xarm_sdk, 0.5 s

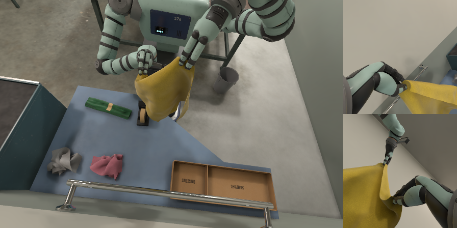R 484 -48 481, 100 6 0, 0 -2 100, 0, tips 13 35 105, 18 43 106, 4 42 106. L 552 64 625, 23 -29 -93, -93 22 -30, 0, tips 14 -35 103, 18 -47 105, 3 -47 104. Base. Camera 810 32 875, -44 5 -90, -11 99 11
right.set_servo_cartesian([484.2, -48.1, 480.6, 89.8, -1.2, 93.5])
right.set_gripper_position(0)
right.move_thumb(12.6, 35.3, 105.3)
right.move_index(17.7, 42.7, 105.7)
right.move_middle(3.7, 41.9, 106.1)
left.set_servo_cartesian([551.8, 63.5, 625.0, -162.2, -12.6, -107.6])
left.set_gripper_position(0)
left.move_thumb(13.5, -34.8, 103.3)
left.move_index(18.1, -47.4, 104.9)
left.move_middle(3.1, -46.7, 104.4)
base.move(0.0, 0.0, 0.0)

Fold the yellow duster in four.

right.set_servo_cartesian([487.6, -74.0, 478.0, 106.9, -5.1, 99.4])
right.move_thumb(13.8, 52.1, 99.1)
right.move_index(16.5, 31.7, 101.3)
right.move_middle(4.0, 35.3, 102.8)
left.set_servo_cartesian([551.3, 73.7, 586.7, -164.2, -14.1, -107.1])
left.move_thumb(14.6, -44.3, 99.7)
left.move_index(17.4, -39.6, 101.9)
left.move_middle(3.3, -44.5, 103.3)
